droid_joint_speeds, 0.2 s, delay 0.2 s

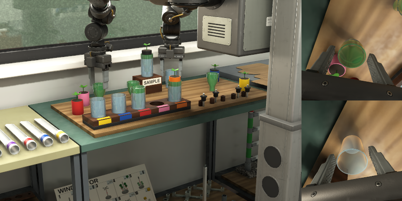R joints 86 -7 -135 33 -58 34 6, 673 -125 77, 0 0 -100, -70 -71 0, 67. L joints 92 15 -126 58 -59 19 63, 647 245 91, 0 0 -100, -97 -26 0, 66. Torso joints 768. Base. Camera -857 986 518, 80 -52 -29, -55 -84 -1

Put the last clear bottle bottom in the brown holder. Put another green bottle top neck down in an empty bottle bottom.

[0.00, 0.00, 0.00, 0.00, 0.00, 0.00, 0.00, 0.56, 0.00, 0.00, 0.00, 0.00, 0.00, 0.00, 0.00, 0.57, 0.000, 0.000, 0.000, 0.00]
